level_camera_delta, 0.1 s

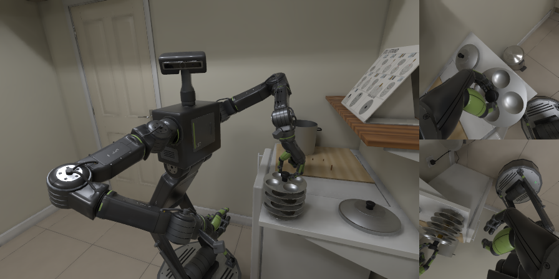R 34 476 579, 60 -5 80, -7 99 11, 17, tips 15 31 124, 23 63 125, 6 63 125, -10 40 66, -21 39 60. L 283 417 738, -29 94 19, -82 -34 46, 27, tips 15 -27 124, 24 -69 125, 6 -68 124, -10 -41 58, -21 -40 52. Base. Camera 1450, -1 34 94, 100 4 0

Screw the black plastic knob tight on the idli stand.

R500500500500500500501m500501499r500500499l500500500 L498501498500552501485t502478493i498511497m501509497r500500500l500500500 B500500500
